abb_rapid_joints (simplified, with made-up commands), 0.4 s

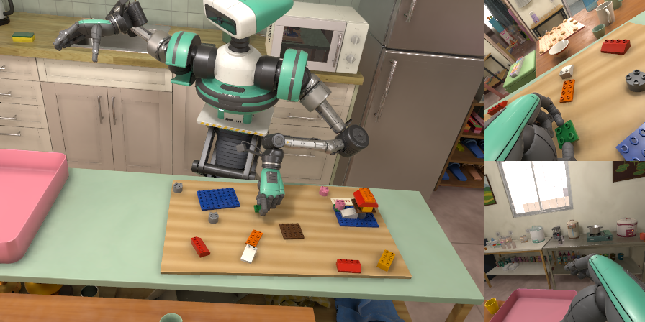R joints 70 116 -20 142 64 -90 127, 388 -426 1225, 77 -11 -63, 6 -97 24, 96, tips 15 -12 123, 21 106 124, 4 106 125, -13 107 122, -28 104 102. L joints 30 55 -39 132 20 -86 75, 460 194 833, 8 -8 -99, -95 -32 -5, 15, tips 17 -25 107, 17 -67 108, 6 -44 65, -9 -40 58, -21 -40 52. Torso joints 214. Base. Camera 1468 273 1677, -83 -13 -55, -21 97 10
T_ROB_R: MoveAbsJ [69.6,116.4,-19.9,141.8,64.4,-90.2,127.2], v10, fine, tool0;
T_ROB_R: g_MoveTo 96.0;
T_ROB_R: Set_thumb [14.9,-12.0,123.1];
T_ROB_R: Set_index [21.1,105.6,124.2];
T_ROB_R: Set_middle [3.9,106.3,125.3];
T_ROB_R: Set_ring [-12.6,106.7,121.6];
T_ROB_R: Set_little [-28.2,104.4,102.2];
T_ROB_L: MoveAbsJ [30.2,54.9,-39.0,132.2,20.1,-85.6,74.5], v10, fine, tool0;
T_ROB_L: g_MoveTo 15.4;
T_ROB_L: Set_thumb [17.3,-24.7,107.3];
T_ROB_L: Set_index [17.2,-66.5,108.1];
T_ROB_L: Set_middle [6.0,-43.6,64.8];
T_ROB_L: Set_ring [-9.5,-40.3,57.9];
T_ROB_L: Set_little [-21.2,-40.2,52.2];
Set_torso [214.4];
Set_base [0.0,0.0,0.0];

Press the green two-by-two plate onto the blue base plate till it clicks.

T_ROB_R: MoveAbsJ [69.6,116.4,-20.1,141.8,64.3,-90.1,127.3], v10, fine, tool0;
T_ROB_L: MoveAbsJ [35.3,39.2,-50.1,134.4,4.4,-99.1,82.1], v300, fine, tool0;
T_ROB_L: g_MoveTo 0.7;
T_ROB_L: Set_thumb [17.9,-36.7,102.4];
T_ROB_L: Set_index [19.3,-54.0,102.4];
T_ROB_L: Set_middle [6.0,-44.6,62.8];
T_ROB_L: Set_ring [-10.5,-41.3,56.9];
T_ROB_L: Set_little [-20.9,-40.4,51.9];
